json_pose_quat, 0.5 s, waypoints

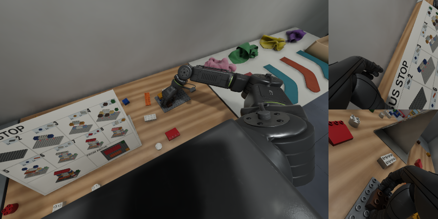R 416 -211 26, -1 1 -100, -7 100 1, 34, tips 12 15 104, 20 62 105, 5 62 104, -9 35 47, -18 35 43. L 380 380 318, 0 0 -100, -82 57 0, 81, tips 13 10 103, 18 -89 104, 3 -90 105, -11 -90 102, -24 -88 86. Base. Camera 112 -29 560, 45 -23 -86, -45 -90 0
{"right": {"position": [0.416, -0.211, 0.026], "rotation": [0.006, 0.035, -0.999, -0.005], "gripper": 0.034, "thumb": [0.012, 0.015, 0.104], "index": [0.020, 0.062, 0.105], "middle": [0.005, 0.062, 0.104], "ring": [-0.009, 0.035, 0.047], "little": [-0.018, 0.035, 0.043]}, "left": {"position": [0.380, 0.380, 0.318], "rotation": [0.001, 0.465, -0.885, 0.001], "gripper": 0.081, "thumb": [0.013, 0.010, 0.103], "index": [0.018, -0.089, 0.104], "middle": [0.003, -0.090, 0.105], "ring": [-0.011, -0.090, 0.102], "little": [-0.024, -0.088, 0.086]}, "base": [0.000, 0.000, 0.000]}

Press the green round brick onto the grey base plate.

{"right": {"position": [0.365, -0.159, 0.083], "rotation": [0.006, 0.085, -0.996, -0.004], "gripper": 0.043, "thumb": [0.013, 0.011, 0.104], "index": [0.020, 0.067, 0.105], "middle": [0.005, 0.067, 0.105], "ring": [-0.009, 0.034, 0.053], "little": [-0.019, 0.034, 0.048]}, "left": {"position": [0.380, 0.380, 0.317], "rotation": [0.001, 0.465, -0.885, 0.002]}}
